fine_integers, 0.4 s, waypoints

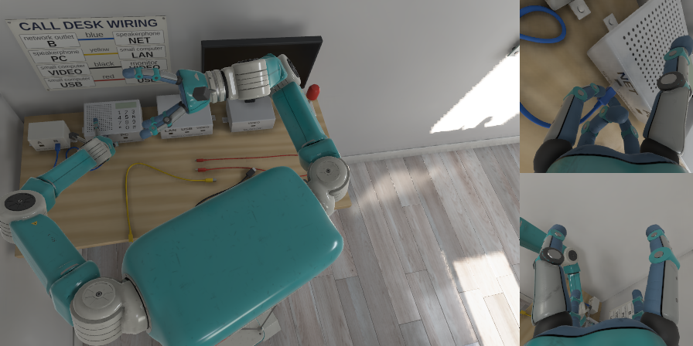R 305 52 630, 27 96 -7, 96 -27 -4, 126, tips 0 -73 123, 72 0 123, 0 72 123, -72 0 123. L 618 123 39, 55 -18 -81, 81 -13 58, 63, tips 0 94 111, 11 0 122, 0 17 79, -11 0 122. Base. Camera -116 159 1196, 30 -35 -89, -54 -83 15
30451,5184,62983,-14788,-10777,-13346,12610,0,-7255,12322,7237,0,12328,0,7237,12328,-7237,0,12328,61819,12311,3898,19925,16426,4388,6333,0,9385,11064,1078,0,12244,0,1712,7895,-1128,0,12171,0,0,0

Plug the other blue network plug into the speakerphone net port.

30451,5153,62982,-14789,-10770,-13340,12610,0,-7253,12323,7235,0,12329,0,7235,12329,-7235,0,12329,62285,12142,3994,19913,16417,4394,6306,0,9411,11077,-733,0,11211,0,1684,7872,682,0,11076,0,0,-1
